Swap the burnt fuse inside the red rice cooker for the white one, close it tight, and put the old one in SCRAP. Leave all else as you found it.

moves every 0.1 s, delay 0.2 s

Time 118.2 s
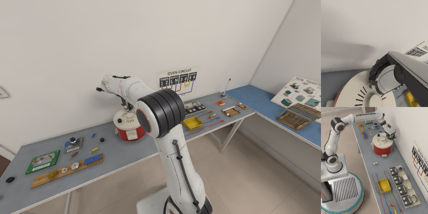C537 R441622412501600499513500599018t522547677i534586678m509586678r486559580l469559573e505538299

R502499499500470501500
R502499499500474501500
R502499499500476502500
R502499500500477502500
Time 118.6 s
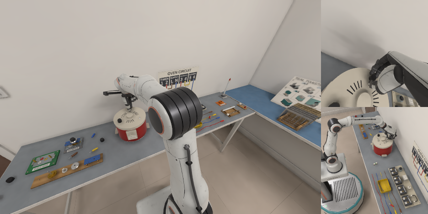C537 R441622412501600500466501594017t522547676i534586678m509586678r486560580l469560573e510537297

R502499500499477502500
R501499499499477501500
R501499499499475501500
R501499500499473501500
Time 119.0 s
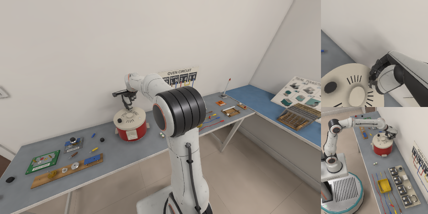C537 R441622412501600500436500577017t522547676i534586678m509586678r486560580l469560573e512537301

R501499500499470502500
R501499499499468502500
R501499500499466501500
R501499500499464501500
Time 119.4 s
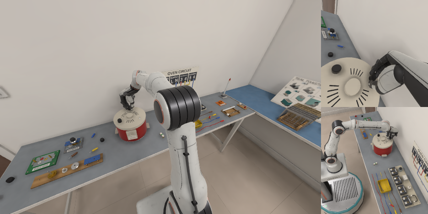C537 R441622413501600501413500550017t522547676i534586678m509586678r486560580l469560573e512540307

R501499500498462501500
R501499500498463501500
R500499500498466500500
R500499500498473500500
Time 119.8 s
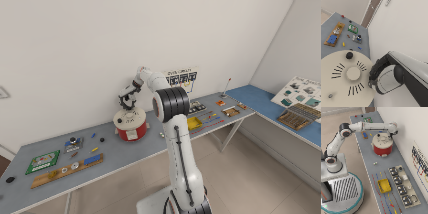C537 R441622413500600502400500499017t521548676i534586678m509586678r486560580l469560573e509548321

R500498499498482500500
R501496499t499516495i498492497
hold
R501497499
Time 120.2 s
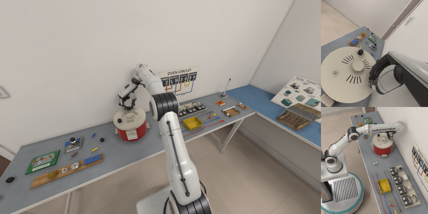C537 R441622413500600501408500460017t521548676i534586678m509586678r486560580l469560573e505560333

hold
hold
hold
hold
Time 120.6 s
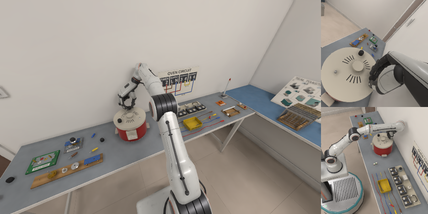C537 R441621413500600500409500459017t521547676i534585677m509586678r486560580l469560573e504562334

R500499498
R500500498
hold
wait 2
R501494499
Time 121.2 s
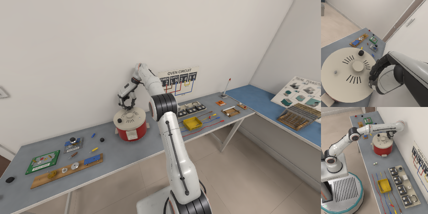C537 R441621413500600500409500459017t521547676i534585677m509586678r486560580l469560573e504562334

R500488499
R497482497501499500500
R491480494503499501500
R481481489504499501500
R472485484504498501500
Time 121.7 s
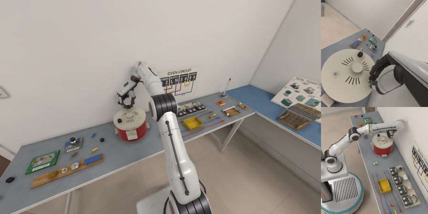C537 R440616412500600501409500458017t521547676i534585677m509586678r486560580l469560573e504561333

R463491481504498502500
R457496478504499502500
R454502476504500503500
R451511474503501503500
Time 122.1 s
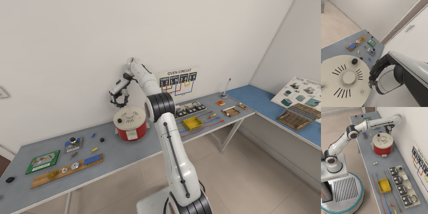C537 R426611406498600507410501456017t520547676i534585677m509586678r486560580l469560573e499557327

R452521475502504503500
R456530478500506502500
R463539482499507502500
R470547486498508502500
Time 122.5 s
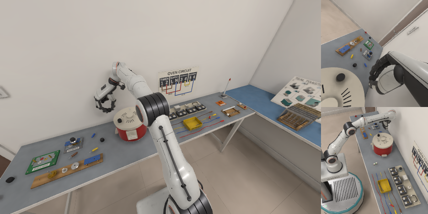C537 R405617395496599509409500460017t521547676i534585677m509586678r486560580l469560573e493555321

R478550489497509501500
R486548493497509500500
R492544496497508500500
R495541498497507500500
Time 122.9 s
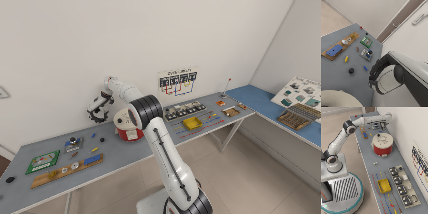C537 R393637390497600505404499471017t520547676i534585677m509586678r486560580l469560573e488557321

R498534499498506499500
R500529499498504499500
R501522499499503500500
R501517500
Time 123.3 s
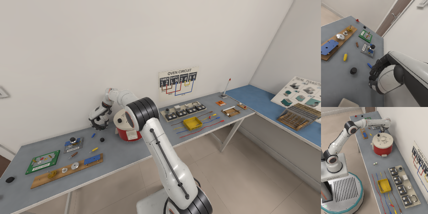C537 R391652389500600501402500479017t520547676i534585677m509586678r486560580l469560573e485560323

R501509500
R501504500500500500500
hold
hold
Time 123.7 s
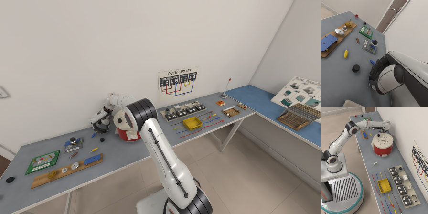C537 R390661389500600500402500482017t520547676i534585677m509586678r486560580l469560573e484563324

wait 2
R501501499
R501502499
R501499500
hold
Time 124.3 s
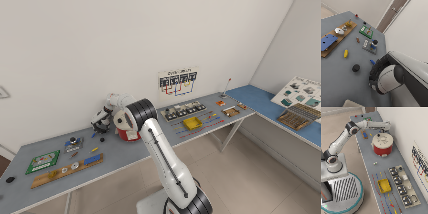C537 R390661389500600500402500482017t521547676i534585677m509586678r486560580l469560573e484563324

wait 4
R502499499t501513496i499493498m500492497
Rt500506499i499497499m500497499
Rt500499500i500501500m500501500
hold
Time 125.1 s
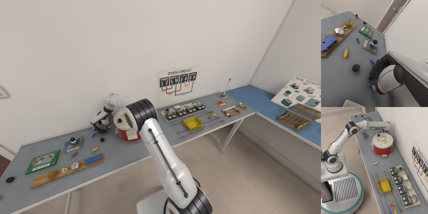C537 R390661389500600500402500482018t521547676i534585677m509586678r486560580l469560573e484563324

Rt500499500i500502500m500502500
Rt500498500i500502500m500502500
Rt500496500i500505500m500505500r500500501l500500501
Rt500492500i500508500m500508500r500497504l500500504
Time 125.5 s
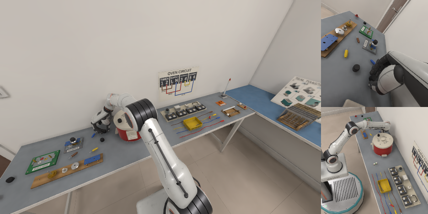C537 R390661389500600500402500482021t521545677i534587678m509588678r486560580l469560573e484563324

Rt501492500i500506501m500508500r500497508l501497507
Rt501494500i500502501m500506500r500499506l501498504
Rt501498500r500499504l501497505
Rt500501500i500499500m500499500r500500503l501498504
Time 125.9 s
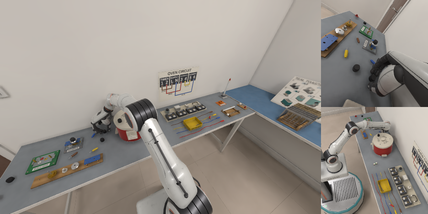C537 R390661389500600500402500482037t521537677i534595678m509596678r486557586l469558578e484563324

R501498500t500502500m500497500r500500503l501498504
Rt500502500r500500503l500500503
Rr500500503l500500502
R501498499r500500503
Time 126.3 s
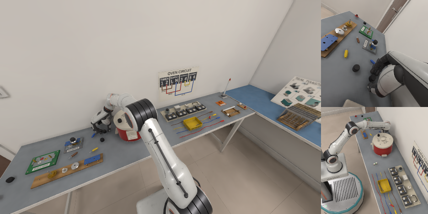C537 R390661389500600500402500482037t521537677i534594678m509596678r486557590l470555582e484563324

hold
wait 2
R501493500
R501486500
R501479500500501500500
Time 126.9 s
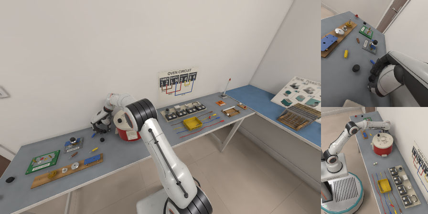C537 R390660388500600500402500482035t522538677i534594678m509595678r486557593l470555584e484562324

R501475500499503499500
R501473500497507496500
R501471500495511494500
R502470500494516492500
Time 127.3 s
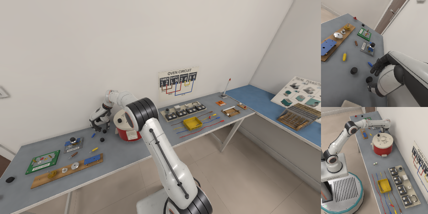C537 R390653389501600499401501484035t522538677i534594678m509595678r486557593l470555584e485561323

R504470501493519491500
R505471501493522490500
R507474500493523489500
R507476499494525489500
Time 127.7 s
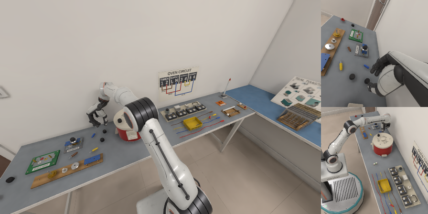C537 R392639388511598487401513510035t522538677i534594678m509595678r486557593l470555584e485559321

R508479500495526489500
R510480499496526490500
R511482499497525491500
R512483498498526491500
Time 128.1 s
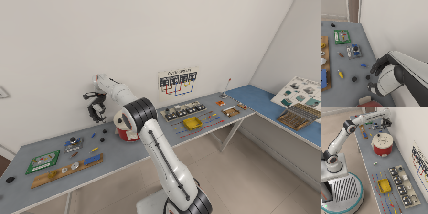C537 R395630388518595473413528540035t522538677i534594678m509595678r486557593l470555584e484559319

R512485498498526491500
R513485497499526492500
R514486497500527492500
R515486496501527492500
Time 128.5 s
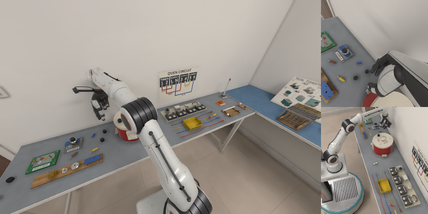C537 R400622387516591461443541571035t522538677i534594678m509595678r486557593l470555584e484556316

R516489496502526492500
R516489495503526493500
R517490495503526493500
R518490494504526493500
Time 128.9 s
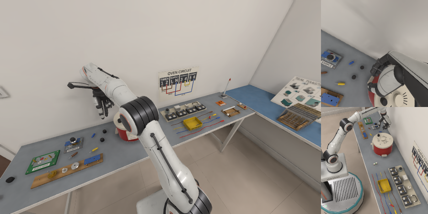C537 R406617385508590458481543588035t522538677i534594678m509595678r486557593l470555584e486552311

R519491494506526493500
R520491493507526493500
R520493492507525494500
R520495492508525494500
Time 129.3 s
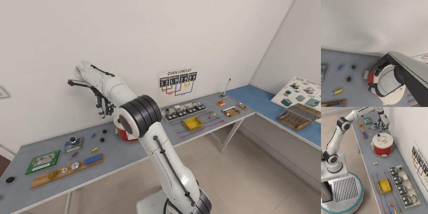C537 R411613384499592462516538591035t522538677i534594678m509595678r486557593l470555584e488549307

R522495491510525494500
R523497490511524494500
R524498489511523494500
R523501490510520493500
